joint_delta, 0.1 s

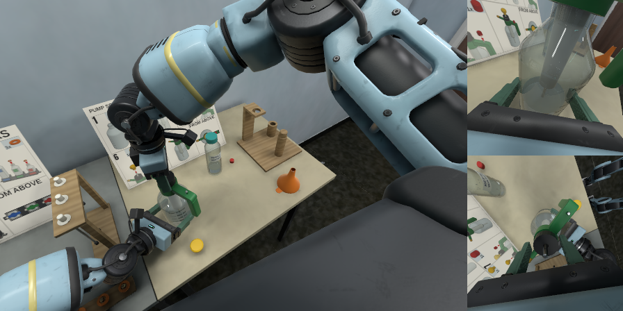R joints 132 0 -130 83 -57 58 161, 499 1 966, 2 0 -100, -99 11 -2, 56. L joints 81 31 -113 96 -47 -27 -62, 494 4 804, 59 -72 -36, -77 -63 1, 91. Torso joints 466. Base. Head -24 47. Camera 147 -33 1384, 62 -28 -74, -41 -91 0

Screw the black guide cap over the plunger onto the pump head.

R493509515502484510412500 L499500501500498500501493 B500500500 E500500
